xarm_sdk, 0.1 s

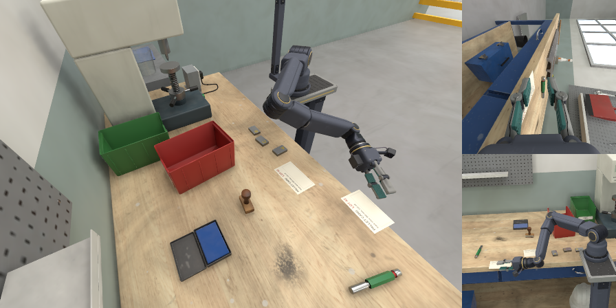R 175 524 38, 28 93 -25, 2 25 97, 30. Camera 710 666 596, -26 -65 -71, -90 44 -7
arm.set_servo_cartesian([174.5, 524.1, 38.2, 104.2, 3.2, 164.2])
arm.set_gripper_position(268)

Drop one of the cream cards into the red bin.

arm.set_servo_cartesian([167.3, 524.5, 23.2, 97.6, 2.2, 157.8])
arm.set_gripper_position(263)
